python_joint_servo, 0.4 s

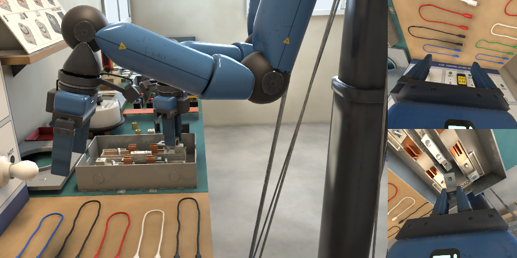R joints -36 -1 102 0 -101 -117, 361 -11 104, 0 0 -100, -46 -89 0, 23. L joints 11 10 106 0 -101 -11, 525 306 203, 24 5 -97, -1 100 5, 94. Torso joints 845. Base. Camera 303 926 475, 0 -94 -35, -100 1 -3
right.servo_j([-0.630, -0.024, 1.780, -0.002, -1.757, -2.038])
right.gripper.move(0.023)
left.servo_j([0.198, 0.166, 1.845, -0.001, -1.763, -0.198])
left.gripper.move(0.094)
torso.move(0.845)
base.move(0.000, 0.000, 0.000)

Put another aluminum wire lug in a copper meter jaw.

right.servo_j([-0.699, -0.012, 1.723, -0.003, -1.715, -2.398])
right.gripper.move(0.000)
